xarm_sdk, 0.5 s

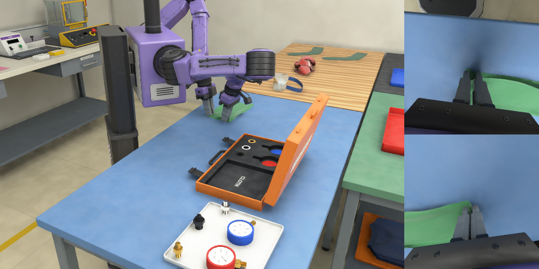R 321 -95 16, -13 18 -97, -81 -59 -1, 7. L 281 -12 16, 14 -18 -97, 81 59 0, 11. Base. Camera -243 -1402 643, 30 84 -45, 94 -33 0
right.set_servo_cartesian([321.5, -95.4, 16.1, -179.7, 12.9, -53.7])
right.set_gripper_position(61)
left.set_servo_cartesian([281.5, -11.8, 15.9, 179.8, 13.1, 126.0])
left.set_gripper_position(101)
base.move(0.0, 0.0, 0.0)

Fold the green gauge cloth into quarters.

right.set_servo_cartesian([322.0, -96.4, 13.0, -180.1, 13.0, -53.8])
right.set_gripper_position(66)
left.set_servo_cartesian([281.1, -10.9, 13.8, 179.8, 13.1, 126.0])
left.set_gripper_position(48)
